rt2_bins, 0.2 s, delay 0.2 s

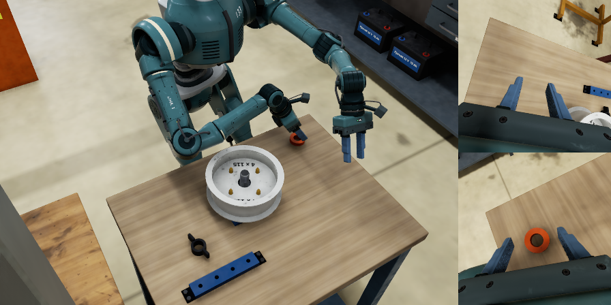R 412 82 70, 24 49 -84, 90 -43 1, 78. L 671 6 204, 48 -29 -83, -21 -95 22, 42. Base. Camera 1050 -805 1137, -50 44 -75, 66 75 0

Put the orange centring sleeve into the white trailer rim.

0 128 129 117 128 128 128 94 128 128 128 128 128 128 159 128 128 128
